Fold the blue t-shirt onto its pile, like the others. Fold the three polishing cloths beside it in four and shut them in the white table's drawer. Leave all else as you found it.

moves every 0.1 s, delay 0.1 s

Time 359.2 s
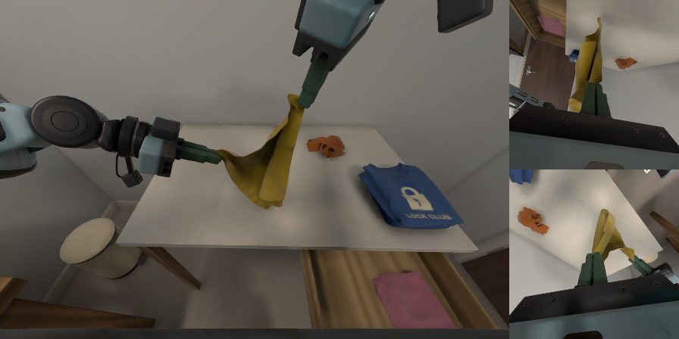C546 R518536319489596526444516419002e594510286 L479562319585549518480498598002e369528266 E500546

R501509497499488498500 L489488496497506514500e506488502
R500508498499488499500e504505500 L490489497499504514500e506491504
R499508498499489500500 L490490498501503515500e507488503
R500507497499490500500 L491489498502502515500e508488504
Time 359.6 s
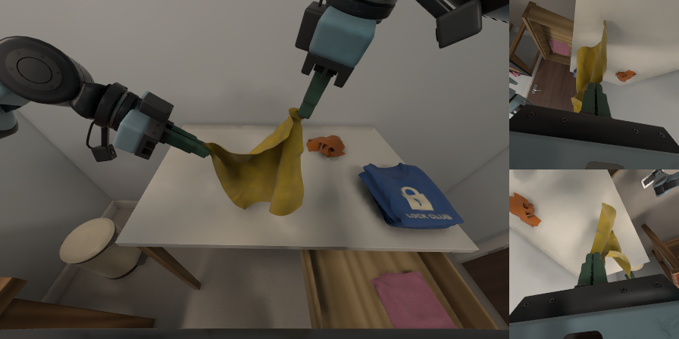C546 R518539317487597522460515409002e596513287 L475557317573567511487498599002e371522266 E500546

R501508498500490500500 L492490498502502515500e509489505
R500507498500490500500 L492490498502502515500e510490506
R500507498500490500500 L492490498502502515500e511490507
R500506498500490500500 L492490498502502516500e511491508
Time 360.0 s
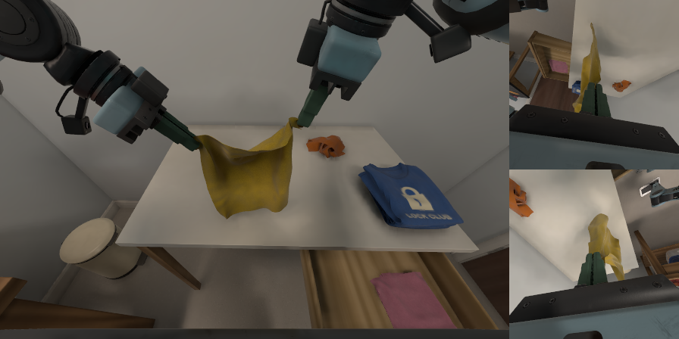C546 R518543316484597519475515404002e598516287 L471552316556582511491492599002e375517268 E500546

R500507498499490500500 L493490498502502516500e513492510
R500508498499490500500 L493490499502502515500e514492510
R500506499500490500500 L493490499502502514500e514492509
R500505499500492500500 L495492499501501512500e512494508
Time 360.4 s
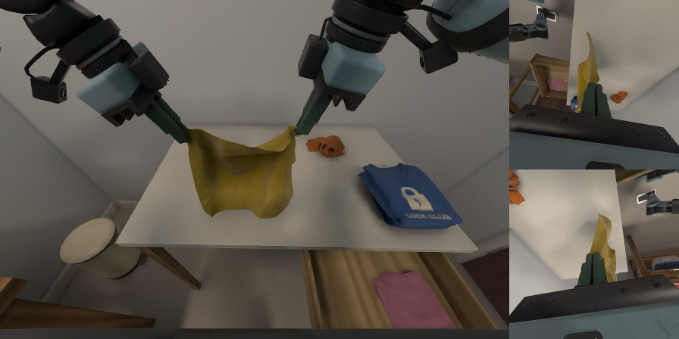C546 R518546316481597516490514401002e599519288 L467548316536592513496488599002e380514272 E500546

R500504499500495500500 L497494499501501509500e510495506
R500502500500497500500 Le505497503
hold
L499500500500500500500
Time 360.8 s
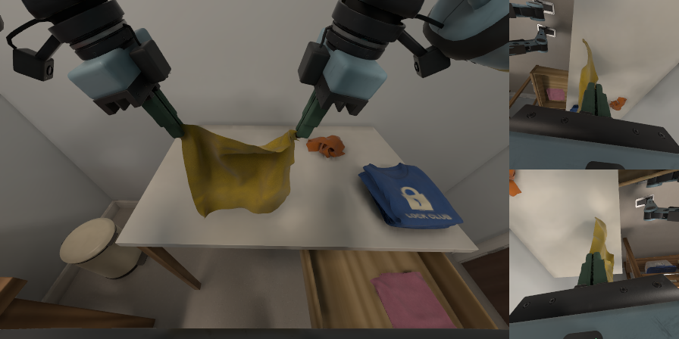C546 R518547315480597514497514401002e600521288 L466545316526596514499486599002e385511275 E500546

hold
hold
hold
hold
